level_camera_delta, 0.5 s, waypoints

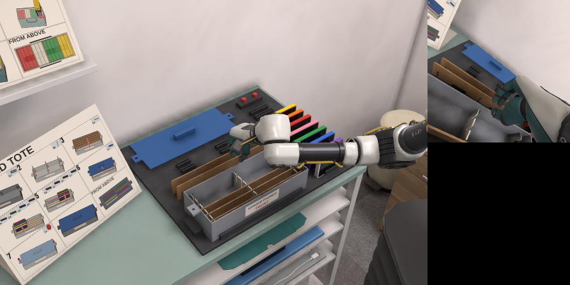R 63 983 1044, -6 99 9, -56 -11 82, 10, tips 15 35 125, 24 59 126, 7 59 125, -10 41 66, -22 39 59. Base. Camera 1106, -1 67 75, 100 1 0

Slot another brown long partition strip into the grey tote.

R458532559500499500499t500500500i500501499m500500500r500500500l500500500 B500500500
